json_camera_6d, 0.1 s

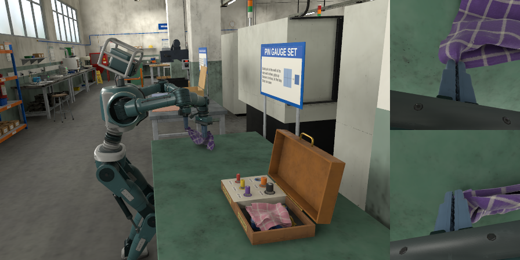R 59 32 1878, 5 96 26, -62 -17 77, 2. L -59 -24 2028, 7 99 12, 37 9 -92, 2. Base. Camera 634, -5 -96 -26
{"right": {"position": [0.059, 0.032, 1.878], "rotation": [-0.786, 0.201, -0.585, -0.616, -0.171, 0.769], "gripper": 0.002}, "left": {"position": [-0.059, -0.024, 2.028], "rotation": [0.927, -0.106, 0.360, 0.370, 0.091, -0.925], "gripper": 0.002}, "base": [0.000, 0.000, 0.000]}

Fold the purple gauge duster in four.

{"right": {"position": [0.049, 0.007, 1.860], "rotation": [-0.839, 0.176, -0.515, -0.542, -0.186, 0.820], "gripper": 0.001}, "left": {"position": [-0.054, -0.046, 2.022], "rotation": [0.947, -0.102, 0.306, 0.318, 0.132, -0.939], "gripper": 0.001}, "base": [0.000, 0.000, 0.000]}
